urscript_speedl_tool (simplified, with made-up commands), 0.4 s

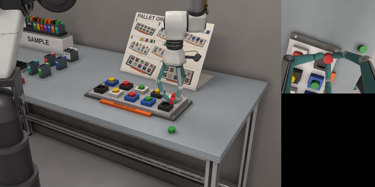R 111 603 1145, 0 100 0, -67 0 -75, 21, tips 0 -17 199, 14 8 199, -15 9 199. Base. Camera 675, -1 45 89, 100 2 0

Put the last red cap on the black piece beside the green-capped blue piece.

speedl(in_tool([-0.041, -0.002, 0.017, 0.00, 0.00, 0.00]), a=5)
rq_move(245)
set_thumb([0.000, 0.000, 0.000])
set_index([0.000, 0.000, 0.000])
set_middle([0.000, 0.000, 0.000])
set_base([0.000, 0.000, 0.000])
